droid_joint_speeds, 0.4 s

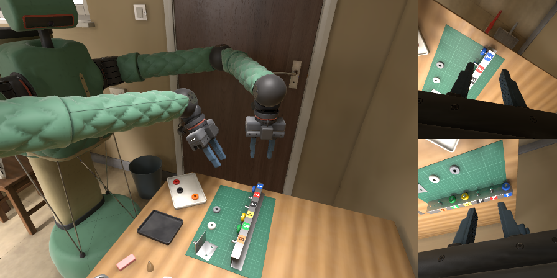R joints 105 29 -104 113 -117 73 -94, 787 18 151, 58 5 -82, -8 100 0, 35. L joints 99 29 -95 82 98 -90 -11, 898 95 165, 0 0 -100, 90 44 0, 43. Torso joints 508. Camera 1055 -538 580, -42 76 -50, 88 48 0

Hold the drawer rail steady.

[-0.21, -0.24, -0.11, -0.27, -0.52, -0.15, 0.17, 0.68, -0.15, -0.28, 0.00, -0.25, -0.09, 0.10, -0.61, 0.61, -0.002]
